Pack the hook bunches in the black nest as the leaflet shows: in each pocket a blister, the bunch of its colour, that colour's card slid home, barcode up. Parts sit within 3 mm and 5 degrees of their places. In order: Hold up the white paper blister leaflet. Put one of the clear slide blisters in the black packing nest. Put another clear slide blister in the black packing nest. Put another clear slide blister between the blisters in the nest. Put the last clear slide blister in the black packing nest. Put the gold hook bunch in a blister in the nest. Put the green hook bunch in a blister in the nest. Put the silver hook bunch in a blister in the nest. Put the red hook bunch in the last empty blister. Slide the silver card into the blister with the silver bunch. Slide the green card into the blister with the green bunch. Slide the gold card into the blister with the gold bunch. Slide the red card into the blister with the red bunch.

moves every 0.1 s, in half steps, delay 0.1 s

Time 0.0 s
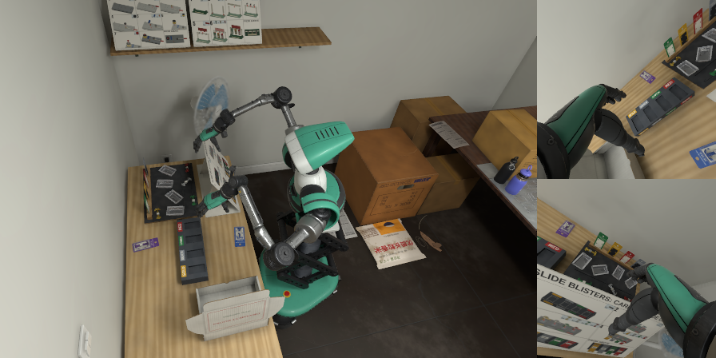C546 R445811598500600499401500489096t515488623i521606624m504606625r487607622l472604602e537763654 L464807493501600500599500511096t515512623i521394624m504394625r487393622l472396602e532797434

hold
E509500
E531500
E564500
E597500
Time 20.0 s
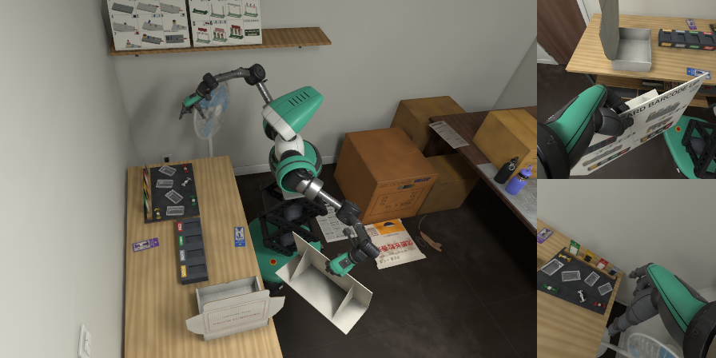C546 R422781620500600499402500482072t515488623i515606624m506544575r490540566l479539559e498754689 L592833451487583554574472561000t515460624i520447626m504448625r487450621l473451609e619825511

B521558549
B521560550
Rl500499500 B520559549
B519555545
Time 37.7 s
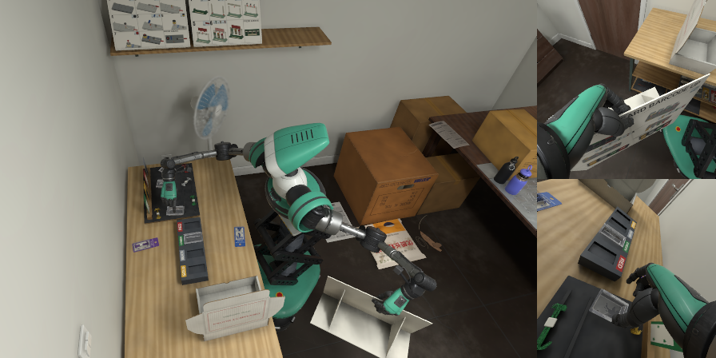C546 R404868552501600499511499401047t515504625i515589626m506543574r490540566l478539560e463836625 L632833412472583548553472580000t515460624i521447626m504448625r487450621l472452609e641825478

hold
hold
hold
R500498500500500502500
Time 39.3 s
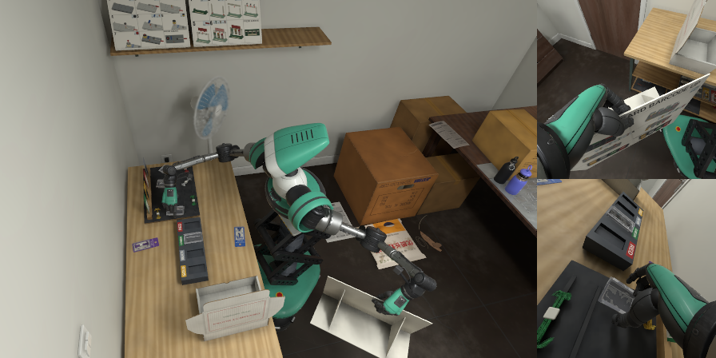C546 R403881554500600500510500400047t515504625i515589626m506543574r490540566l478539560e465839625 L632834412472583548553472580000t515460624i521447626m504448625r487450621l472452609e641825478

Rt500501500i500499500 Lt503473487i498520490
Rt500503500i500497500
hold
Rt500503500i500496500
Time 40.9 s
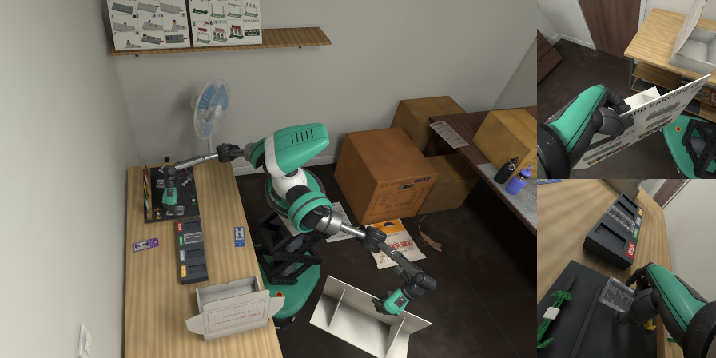C546 R403881554500600500510500400037t515510625i515581626m506543571r490540563l478539557e465839625 L632834412472583548553472580000t515460624i522448626m504448625r487450621l473452609e641825478

R500478496
R504456490i500497500e492482504
R515446467500498500500
R526444441
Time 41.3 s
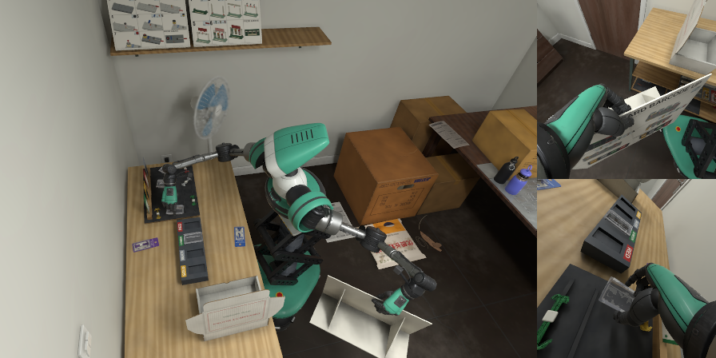C546 R404877552500600500510500400036t515511625i515581626m506543571r490540563l479539557e464838625 L632833412472583548553472580000t515460624i522448626m504448625r487450621l473452609e641825478

R535446417500496500500
R542448404
R544452398500496500500
R546456396498496500500
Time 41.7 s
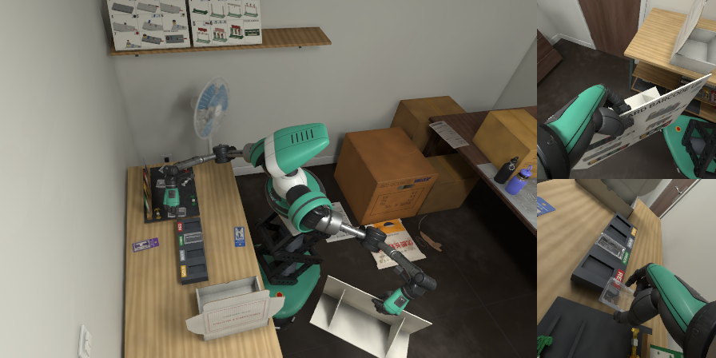C546 R411865536500600500512500401036t515510625i515580626m506543570r490540563l479539557e460837618 L632834412472583548553472580000t515460624i522448626m504448625r487450621l473452609e641825478

R546464394498494500500
R549472392t500503500
R549480390500496500500
R549488390500494500500
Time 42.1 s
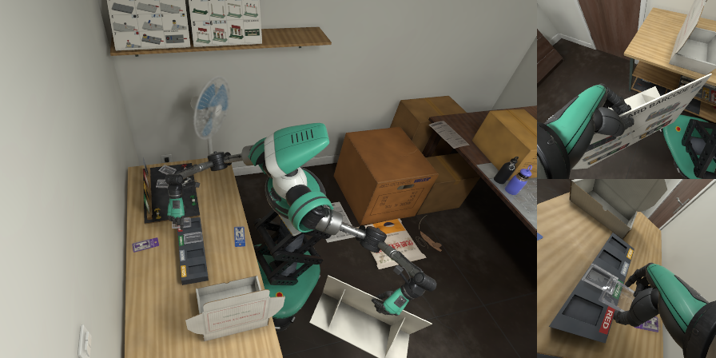C546 R422857513500600500516500401036t515511625i515580626m506543570r490540563l479539557e456838603 L632834412472583548553472580000t515460624i522448626m504448625r487450621l473452609e641825478

R549498390498494500500
R549506390498496500500e499494420
R549514392498496500500
R546518396
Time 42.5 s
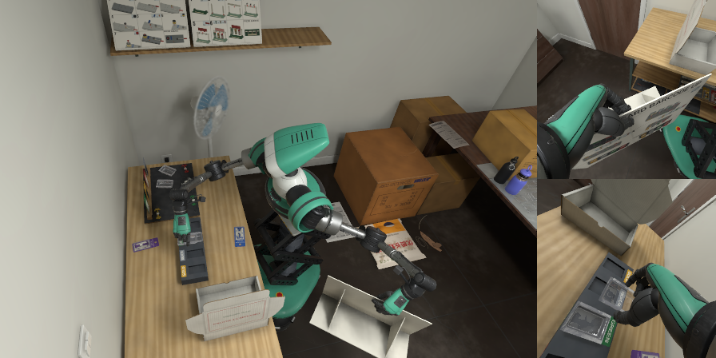C546 R433856488501600501520500402035t515511625i515580626m506543570r490540563l479539557e454837584 L632834412472583548553472580000t515460624i522448626m504448625r487450621l473452609e641825478

R542524410498498500500
R533526427498496502500t501503500i501497500
R522528451 Lt502473487i497520490m500504498l501502499
R513528471
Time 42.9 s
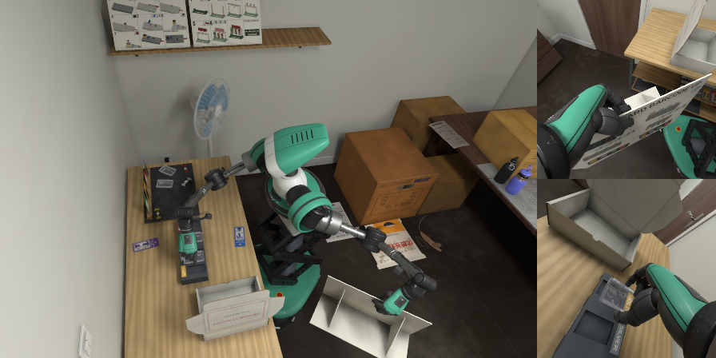C546 R442861468501600500522500403035t515511625i515580626m506543570r490540563l479539557e458836568 L632834412472583548553472580000t515460624i522448626m504448625r487450621l473452609e641825478

R505520486
hold
R500500502
hold
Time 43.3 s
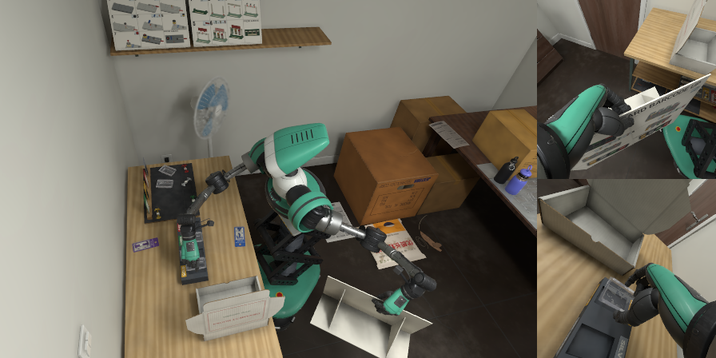C546 R444865464500600500523500403035t515511625i516580626m506543570r490540563l479539557e460837565 L632834412472583548553472580000t515460624i522448626m503448625r487450621l473453608e641825478

hold
hold
R504512502
R508524504
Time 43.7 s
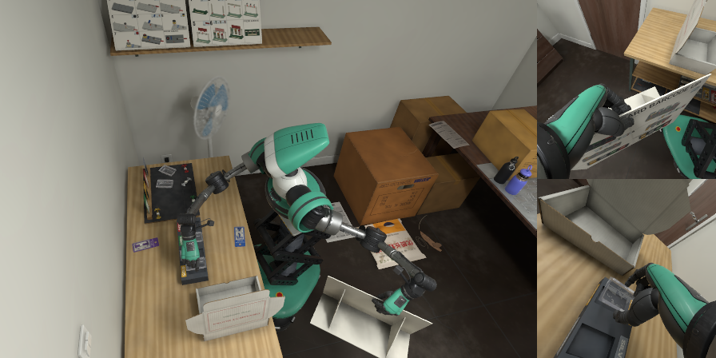C546 R444865464500600500523500403035t515511625i516580626m506543570r490540563l479539557e459837565 L632834412472583548553472580000t515460624i522448626m503448625r487450621l473453608e641825478

R508530504
R504528502502502500500
R500522500
R498516500500500500500
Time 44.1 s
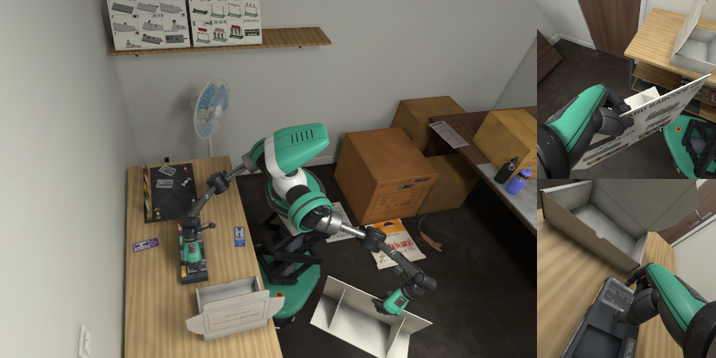C546 R446871465500600500522500402035t515511625i516580626m506543570r490540563l479539557e460840566 L632834412472583548553472580000t515460624i522448626m503448625r487450621l473453608e641825478

R496510500
R496504500
R494500500
R494500500
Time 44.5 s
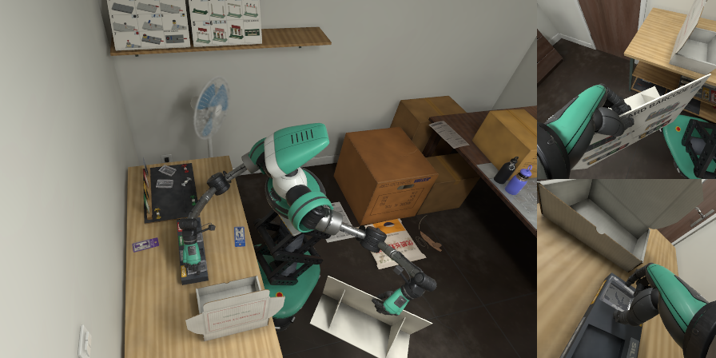C546 R445874465500600500522500402035t515511625i516580626m506543570r490540563l479539557e461840566 L632834412472583548553472580000t515460624i522448626m503448625r487450621l473453608e641825478

R496502500
R498506500
R502506500
R502504502t500502500
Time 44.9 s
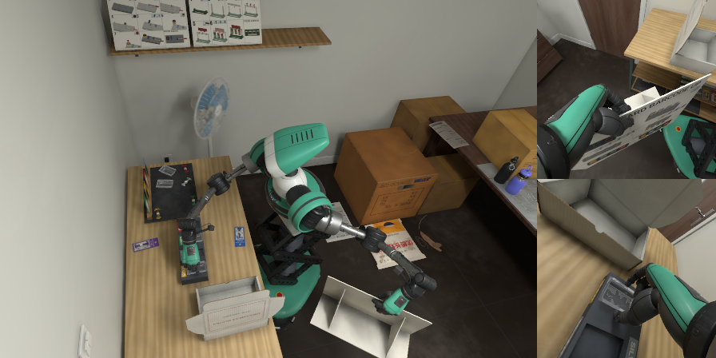C546 R444874464500600500522500402035t516511625i516580626m506543570r490540563l479539557e461840566 L632834412472583548553472580000t515460624i522448626m503448625r487450621l473453608e641825478

Rt500501500i500499500
Rt500499500i500501500
R500500500t500498500i500502500
Rt500498500i500502500
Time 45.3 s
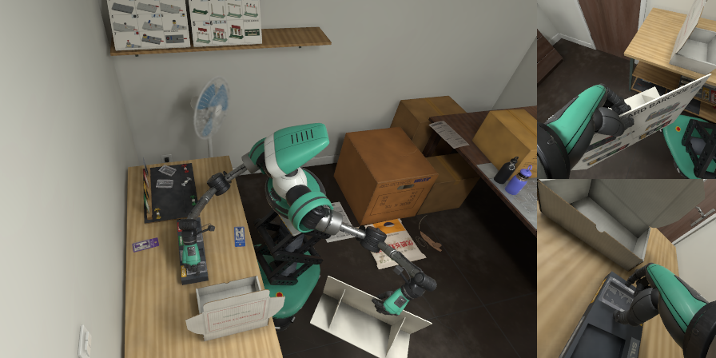C546 R444875465500600500522500402035t516511625i516580626m506543570r490540563l479539557e461841566 L632834412472583548553472580000t515460624i522448626m503448625r487450621l473453608e641825478

Rt500497500i500503500
Rt500494500i500507500m500500501r500500501
Rt500496500m500500502r500500502l500500502
Rm500500503
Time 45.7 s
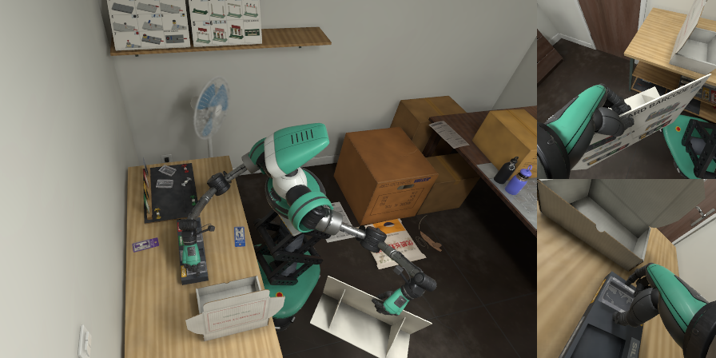C546 R444875465500600500522500402041t516507625i516584626m506543571r490540563l479539557e461841566 L632834412472583548553472580000t515460624i522448626m503448625r487450621l473453608e641825478

Rr500500502
Rl500500501
Rt499500500m500500501r500500501
hold
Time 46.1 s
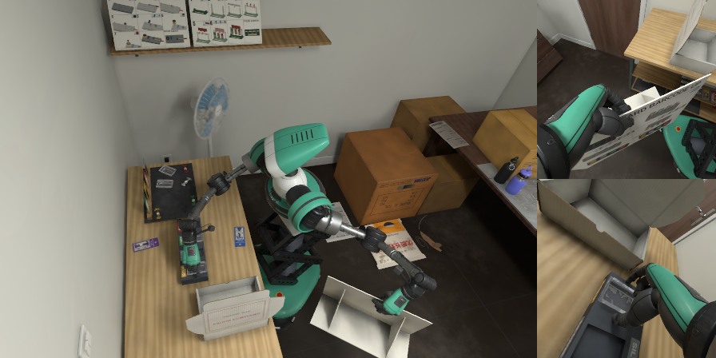C546 R444875464500600500522500402046t516505625i516588626m506543573r490540565l479539559e461841566 L632834412472583548553472580000t515460624i522448626m503448625r487450621l473453608e641825478

hold
R498476506
R493456516500500502500 Lt501473487i497521490r501502500
R480456545500502502500
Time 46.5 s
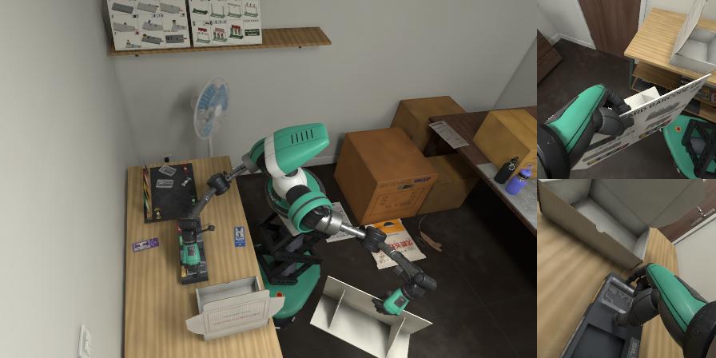C546 R444873465500600500522500402046t515505625i516588626m506543574r490540566l479539559e461840566 L632834412472583548553472580000t515460624i522448626m503448625r487450621l473453608e641825478

R465472579500504502500
R454486602500504502500e480504591
R449494616500502504500t500499500i499502500
R445496620500504504500
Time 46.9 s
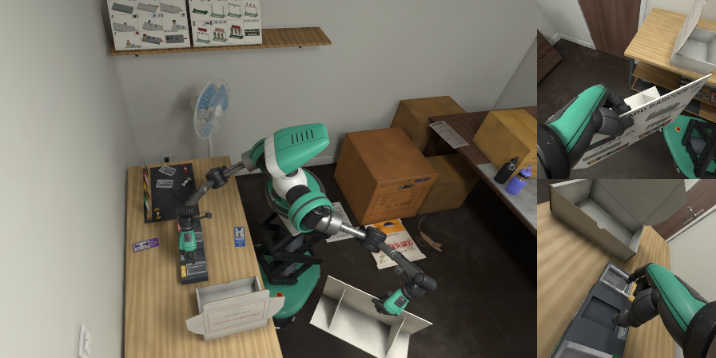C546 R438866480498600500520500402046t515505625i516588626m506543574r490540566l479539559e457840579 L632834412472583548553472580000t515461624i522448626m503448625r488450622l473453608e641825478

R447500620500504504500
R447500620500504504500
R447500620500504504500
R447500620502504504500
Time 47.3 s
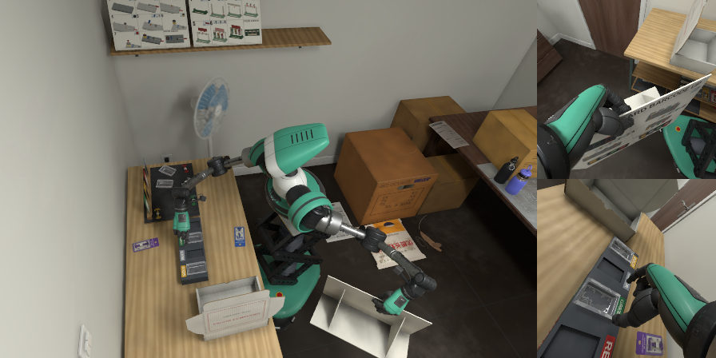C546 R425866505494600499517500401047t515504625i515590626m506543574r490540566l479539559e457841601 L632834412472583548553472580000t515461624i522448626m504448625r488450622l473453608e641825478

R447500618502504504500
R445500618500506504500
R447500618500506504500
R447500618500504504500e523470565
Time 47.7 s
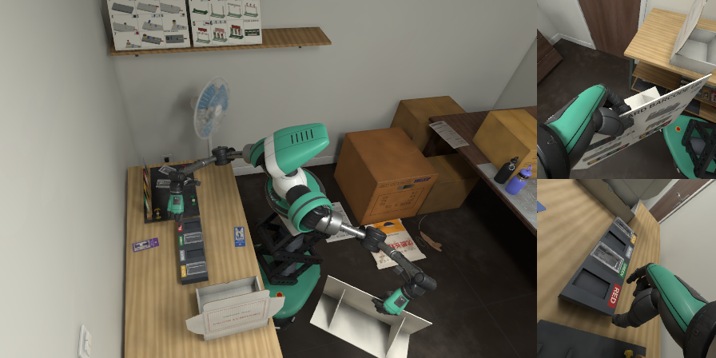C546 R413866531490599499513500401047t515504625i515590626m506543574r490540566l479539559e461838619 L632834412472583548553472580000t515461624i522448626m504448625r488450622l473453608e641825478

R447500618500504504500
R447500618502506504500
R449500618502506504500
R447500618500504504500
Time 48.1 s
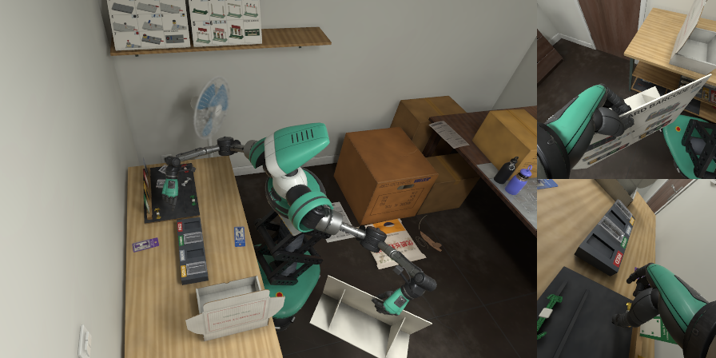C546 R401866556486599499509500400047t515504625i515590626m506543574r490540566l479539559e466832632 L632834412472583548553472580000t515461624i522448626m504448625r488450622l473453608e641825478

R447500618500504504500
R447502616500504504500
R449502612500504504500
R456506600502504504500
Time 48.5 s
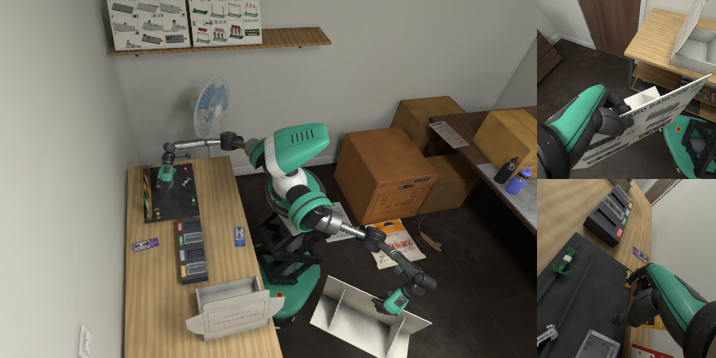C546 R389866582483599498506499400047t515504625i515590626m506543574r490540566l479539559e469828638 L632834412472583548553472580000t515461624i522448626m504448625r488450622l473453608e641825478

R462512585
R473520561502502502500
R482524537
R491516516
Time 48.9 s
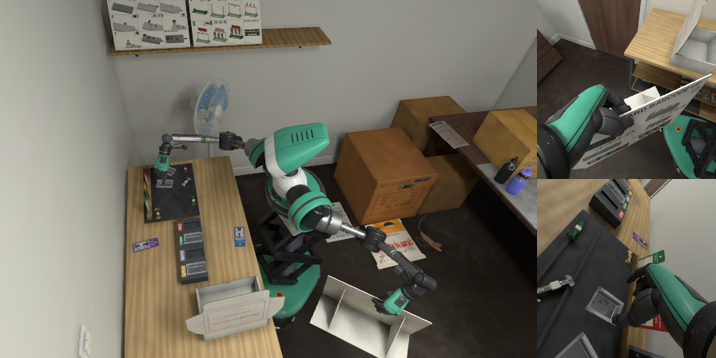C546 R381867599481598498504499400047t515504625i515590626m506543574r490540566l479539559e467827636 L632833412472583548553472580000t515461624i522448626m504448625r488450622l473453608e641825478

R498506504
hold
hold
hold
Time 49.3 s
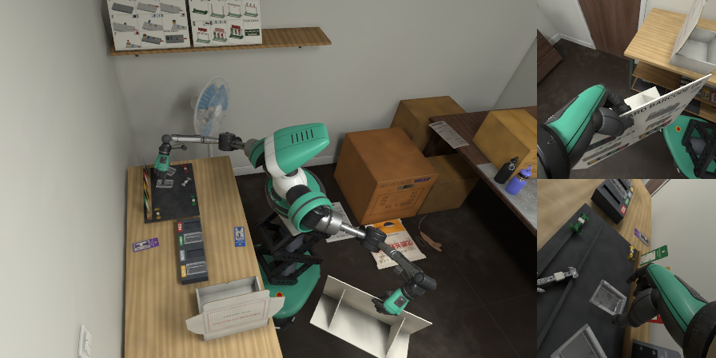C546 R380870602481598499504500400047t515504625i515590626m506543574r490540566l479539559e467828635 L632834412472583548553472580000t515461624i522448626m504448625r488450622l473453608e641825478

R498514500500500498500
R498528500500500496500
R498536500
R500536500
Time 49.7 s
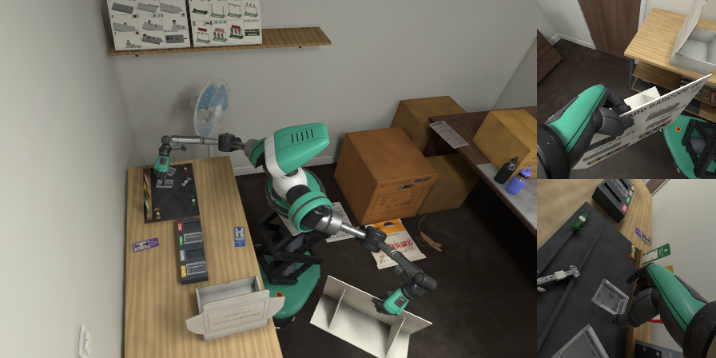C546 R380872603481598499504500400047t515504625i515590626m506543574r490540566l479539559e466829634 L632834412472583548553472580000t515461624i522448626m504448625r488450622l473453608e641825478

R500532500
R500524500
R500516500
R500510500 Lt502472487i497521489m501503498r500503499l500501500
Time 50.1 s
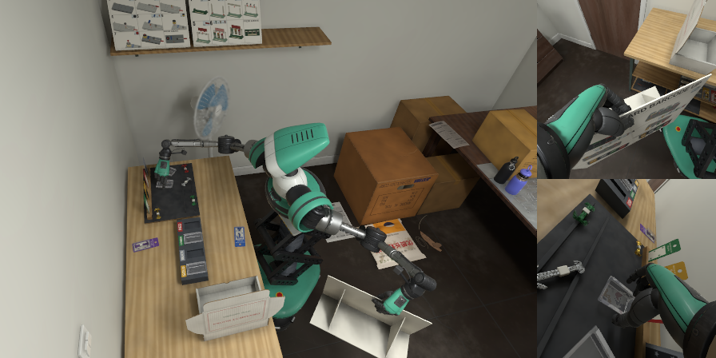C546 R380880602482598499504500400047t515504625i515590626m506543574r490540566l479539559e466831633 L632834412472583548553472580000t515461624i522448626m504448625r488450622l473453608e641825478

hold
hold
Rt500501500
Rt500503500i500498500
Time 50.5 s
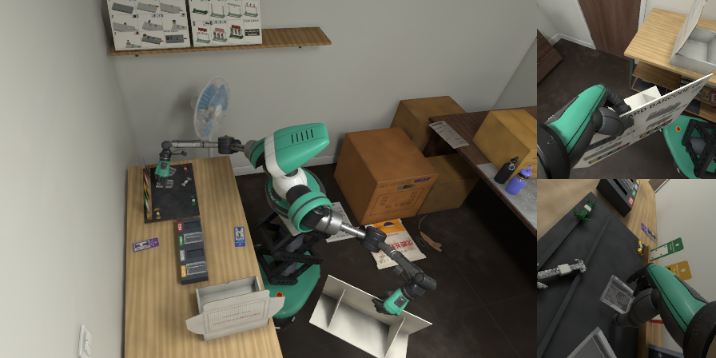C546 R380882602482598499504500400047t515504625i515590626m506543574r490540566l479539559e466831632 L632834412472583548553472580000t515461624i522449626m504448625r487450622l472453609e641825478

hold
Rt500503500 Lm500502499r501504498l502501499
Rt500503500i500498500
hold
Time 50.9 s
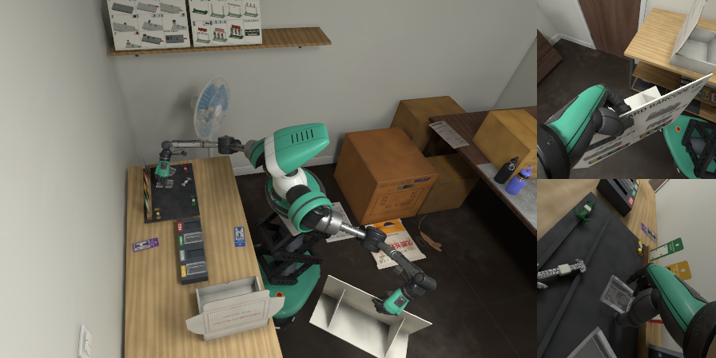C546 R380882602482598499504500400044t515507625i515588626m506543574r490540566l479539559e466831633 L632834412472583548553472580000t515461624i522449626m504448625r488450622l472453609e641825478

Rt500503500
Ri500498500
Rt500502500
Rt500503500
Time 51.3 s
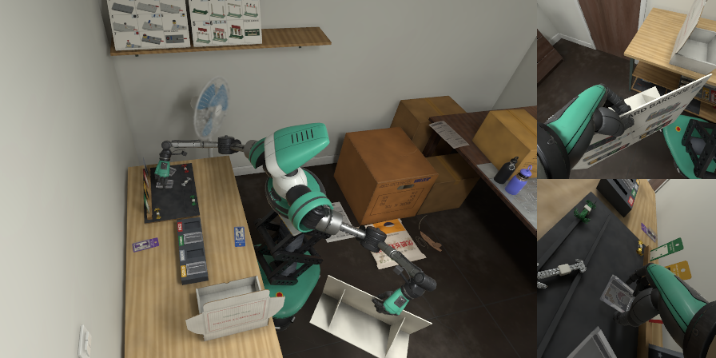C546 R380882602482598499504500400040t515510625i515587626m506543574r490540566l479539559e466831633 L632834412472583548553472580000t515461624i522449626m504448625r488451622l473453608e641825478

Ri500498500
Rt500503500
Rt500503500i500498500
Rt500499500i500501500
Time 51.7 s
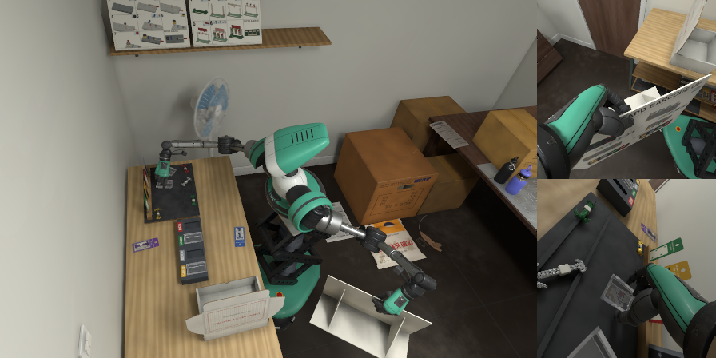C546 R380882602482598499504500400037t515512625i515585626m506543574r490540566l479539559e466831633 L632834412472583548553472580000t515461624i522448626m504448625r488451622l473453608e641825478

Rt501500500i500499500m500500499r500500499l500500499 Lt503472487r500503499l499501500
Rm500500498r500500498
Rt500502500m500500497l500500498
Rr500500498 Lr501504498l501501500
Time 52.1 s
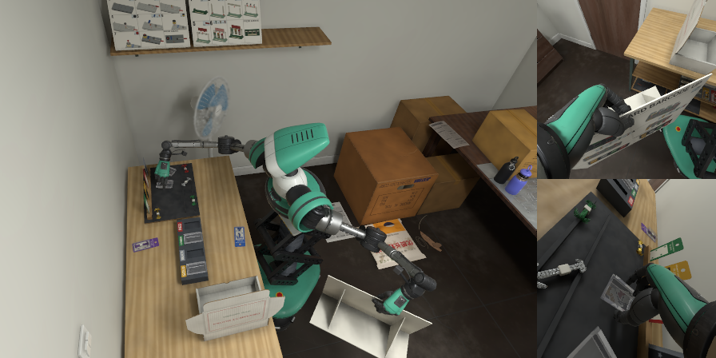C546 R380882602482598499504500400037t515512625i515585626m506543573r490540565l478539558e466831633 L632834412472583548553472580000t515461624i522449626m504448625r487451622l472453608e641825478

Rm500500498
R500496500
R502478496e502488510
R506460488e507482518
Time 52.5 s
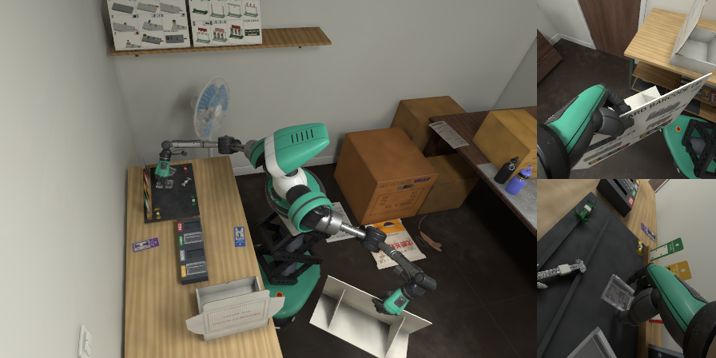C546 R380881602482598499504500400036t515513625i515585626m506543570r490540563l478539557e466831633 L632834412472583548553472580000t515461624i522449626m504448625r488451622l473453609e641825478

R520456461500498500500l501501499
R533464431
R546474410500496500500i500498500
R552480396
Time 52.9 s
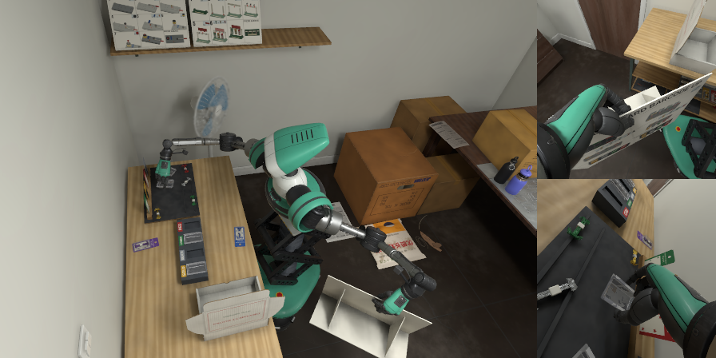C546 R384873594482598499505500400036t515513625i515585626m506543570r490540563l479540556e468829637 L632833412472583548553472580000t515461624i522449626m504448625r488451622l473453609e641825478

R553484392498496498500t501501500
R555488390498494498500
R555488390498494500500e493508488
R555488392500494500500
